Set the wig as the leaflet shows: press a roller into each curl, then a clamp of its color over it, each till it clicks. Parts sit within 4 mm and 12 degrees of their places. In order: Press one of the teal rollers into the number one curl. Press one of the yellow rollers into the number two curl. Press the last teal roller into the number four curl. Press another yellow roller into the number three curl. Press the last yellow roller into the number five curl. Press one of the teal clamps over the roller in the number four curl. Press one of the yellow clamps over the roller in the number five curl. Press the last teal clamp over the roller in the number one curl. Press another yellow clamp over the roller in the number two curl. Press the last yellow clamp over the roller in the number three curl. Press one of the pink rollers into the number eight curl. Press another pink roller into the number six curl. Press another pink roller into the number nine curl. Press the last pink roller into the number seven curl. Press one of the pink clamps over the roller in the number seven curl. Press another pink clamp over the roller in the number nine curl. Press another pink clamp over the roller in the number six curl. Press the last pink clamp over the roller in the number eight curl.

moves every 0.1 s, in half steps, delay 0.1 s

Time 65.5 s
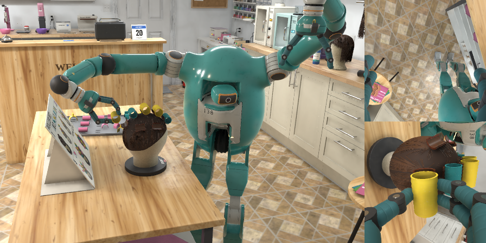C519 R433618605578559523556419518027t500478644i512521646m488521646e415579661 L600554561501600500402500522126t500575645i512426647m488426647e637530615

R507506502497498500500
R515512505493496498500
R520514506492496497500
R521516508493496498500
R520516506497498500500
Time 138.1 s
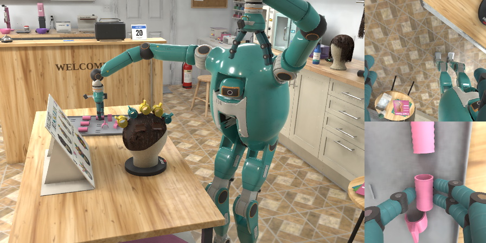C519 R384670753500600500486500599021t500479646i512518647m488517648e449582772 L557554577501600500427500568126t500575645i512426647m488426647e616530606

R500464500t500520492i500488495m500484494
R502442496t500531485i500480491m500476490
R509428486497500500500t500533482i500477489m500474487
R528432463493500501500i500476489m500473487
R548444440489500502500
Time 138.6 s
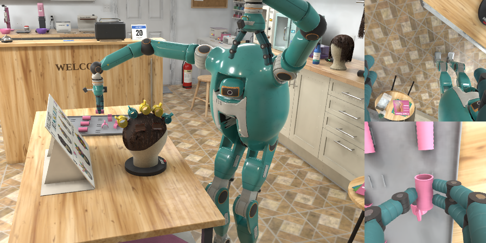C519 R385657751500600498486501599017t500483645i512516646m488516647e452573778 L557554577501600500427500568126t500575645i512426647m488426647e616530606

R560460423483498502500
R564470416481498504500t500530484
R567474416481500504500
R567472413479502503500
R566474415479502503500
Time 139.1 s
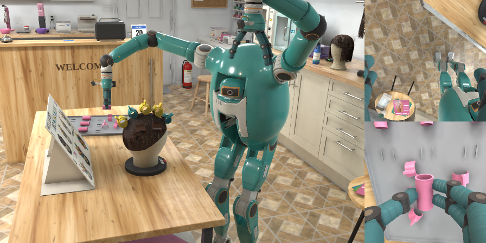C519 R402647729496599483485516598016t500483645i512516646m488515647e458566787 L557554577501600500427500568126t500575645i512426647m488426647e616530606

R567472416479502503500
R567472416479502503500
R566472418479502503500
R564472416479502503500
R567470416477502505500
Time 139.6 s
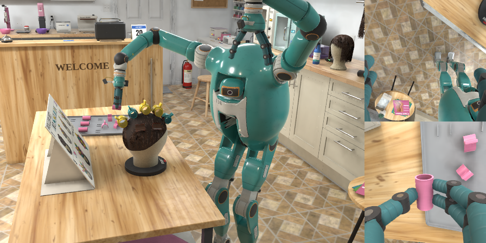C519 R420639706491593465486534593016t500483645i512516646m488515647e460564789 L557554577501600500427500568126t500575645i512426647m488426647e616530606

R567470416476502503500e499490490
R567472419476502503500
R567470416474502505500
R568472418474500502500
R568470418474498502500
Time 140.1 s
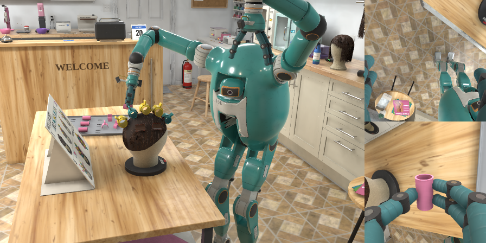C519 R438631683487583445486553584016t500483645i512516646m488515647e458563785 L557554577501600500427500568126t500575645i512426647m488426647e616530606

R568468421472498502500
R568470421470498500500
R570470422472498499500
R570470422472496499500e478512450
R567472422472494499500
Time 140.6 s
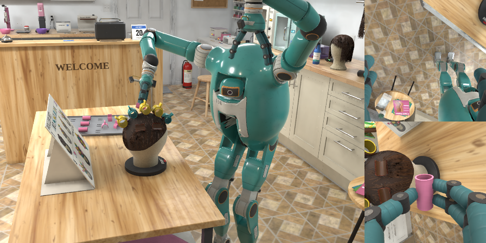C519 R457622661488566426484572567016t500483645i512516646m488515647e452565774 L557554577501600500427500568126t500575645i512426647m488426647e616530606

R555482427476494498500
R539494436480496496500
R522504450487498498500
R508508465
R501506480497500500500
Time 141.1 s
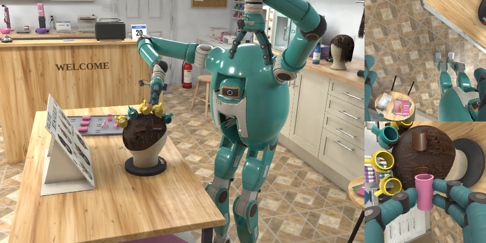C519 R468619644492553416483583554016t500483645i512516646m488515647e448573761 L557554577501600500427500568126t500575645i512426647m488426647e616530606

hold
hold
hold
R499506493498498504500i500475488
R495510486498496507500
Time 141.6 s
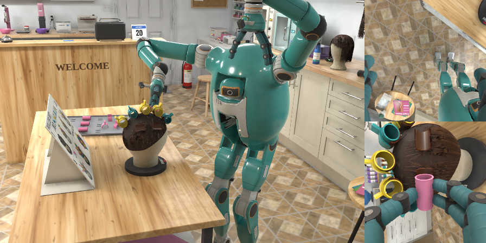C519 R468620642492552415483583553016t500483645i512516646m488515647e447575760 L557554577501600500427500568126t500575645i512426647m488426647e616530606

R492514480500494508500
R494514479498494507500e498504480
R497514479
R498510483499502499500
R499512484500504494500
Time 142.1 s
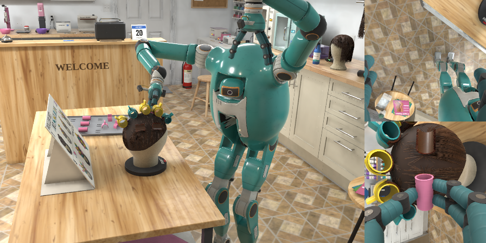C519 R467623637492551414476583551016t500483645i512516646m488515647e447577755 L557554577501600500427500568126t500575645i512426647m488426647e616530606

R499508484500504494500
R498508486
R498510483
R498510483
Rt500531483i500476489
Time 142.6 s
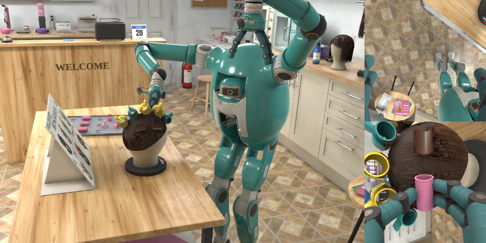C519 R467624635492551414480583551017t500482645i512516646m488516647e446578753 L557554578501600500427501568126t500575645i512426647m488426647e616530606

R496510484
hold
R498510486
R498506491
R499502499
R500498503
R500496506
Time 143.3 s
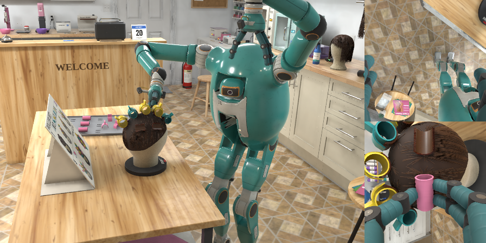C519 R467624636492551414480583552016t500483645i512516646m488516647e446578754 L557554577501600500427500568126t500575645i512426647m488426647e616530606

R500496506
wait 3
R500500503t500523489i500482492m500479491
R500500500t500508497i500494498m500493498
Rt500499500i500501500m500501500
Rt500498500i500502500m500502500
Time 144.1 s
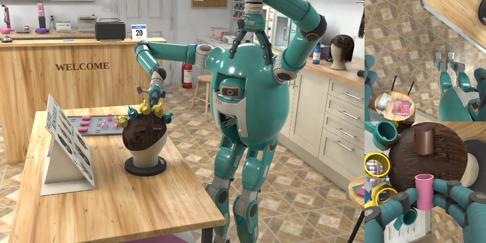C519 R467624636492551414480583552018t500482645i512517646m488517647e446578754 L557554577501600500427500568126t500575645i512426647m488426647e616530606

R500500503t500497500i500503500m500503500
R500498506t500497500i500504500m500504500
R501492516t500488500i500511500m500513499
R502484528t500486500i500514500m500515499
R501476548501500499500
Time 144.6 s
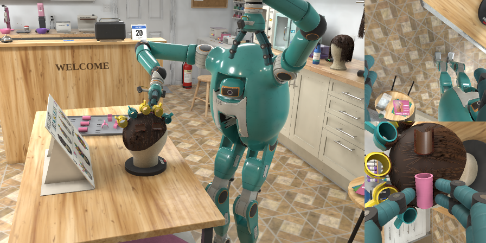C519 R467623638492551414480583551035t500473645i512525647m488526647e447576758 L557554577501600500427500568126t500575645i512426647m488426647e616530606

R496476566504502499500t500494500i500507500
R483490581511502500500
R468510589518504502500
R460524592523504501500
R457530592526504498500
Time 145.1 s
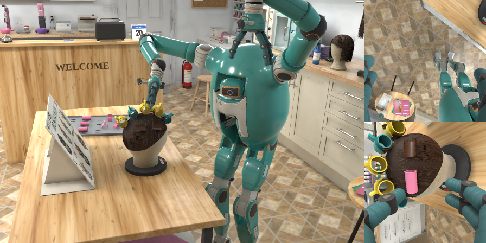C519 R462621659489559420481578560053t500465645i512534647m488535647e453566777 L557554577501600500427500568126t500575645i512426647m488426647e616530606

R455530590527506497500
R455532590527506497500
R457530592526504495500
R457528592524504494500
R457528592524502494500
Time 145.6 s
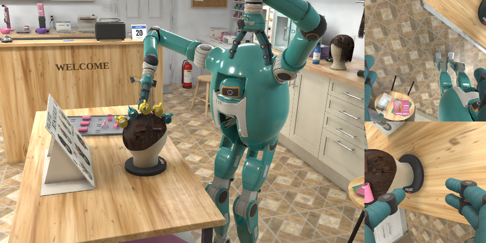C519 R450629684488576436486562577053t500465645i512534647m488535647e463561793 L557554577501600500427500568126t500575645i512426647m488426647e616530606

R458526588523502495500
R464522579520502495500
R471518565517502495500
R477512549513502496500
R485508533509500498500
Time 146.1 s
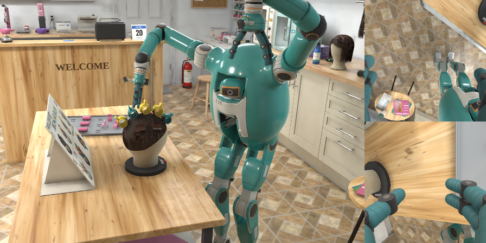C519 R441636705491587451491548587053t500465645i512534647m488535647e469559800 L557554577501600500427500568126t500575645i512426647m488426647e616530606

hold
R498502504
hold
hold
B501500501
B508502504
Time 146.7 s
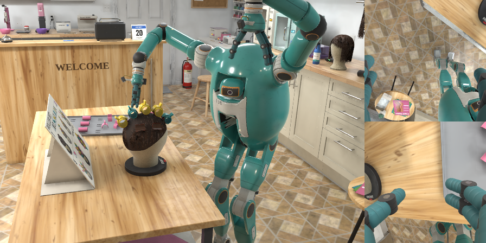C519 R439636708492588453491546588053t500465645i512534647m488535647e470559800 L557554577501600500427500568126t500575645i512426647m488426647e616530606

R499500499 B519505509
R497502494501500499500 B533508516
B545512522
B553515526
B558516529
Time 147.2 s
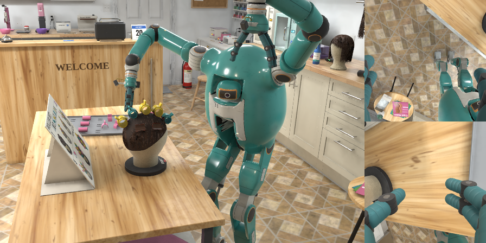C519 R431637682495588453486546588053t500465645i512534647m488535647e455559775 L557554559501600500422501563126t500575645i512426647m488426647e615530591

B558516530
B555515528
B550514525
R500498503 B541511520
B529508515
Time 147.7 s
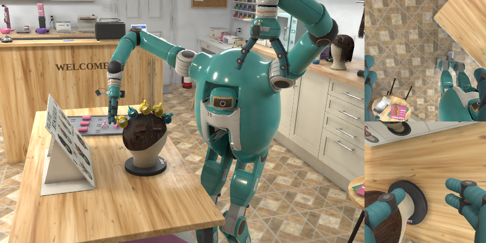C519 R422637640500589453477545586053t500465645i512534647m488535647e437559736 L560555530501600501416500555126t500575645i512426647m488426647e614530569

B516504508
hold
hold
hold
hold
